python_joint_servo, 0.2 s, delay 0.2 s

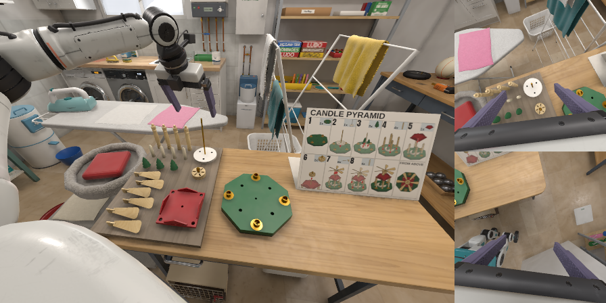R joints 4 120 21 108 -53 102 -153, 326 -390 330, 0 0 -100, 0 -100 0, 128. L joints 129 63 -117 90 93 -80 38, 553 428 256, 38 8 -92, 23 -97 0, 128. Torso joints 391. Base. Head 31 39. Camera 143 45 511, 66 40 -63, 52 -85 0
right.servo_j([0.064, 2.094, 0.369, 1.884, -0.926, 1.772, -2.678])
right.gripper.move(0.128)
left.servo_j([2.248, 1.101, -2.044, 1.574, 1.623, -1.393, 0.657])
left.gripper.move(0.128)
torso.move(0.391)
base.move(0.000, 0.000, 0.000)
head.move(0.547, 0.680)

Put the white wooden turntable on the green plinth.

right.servo_j([0.062, 2.094, 0.369, 1.882, -0.926, 1.771, -2.678])
left.servo_j([2.208, 1.087, -2.050, 1.576, 1.597, -1.354, 0.675])
left.gripper.move(0.088)
head.move(0.545, 0.680)
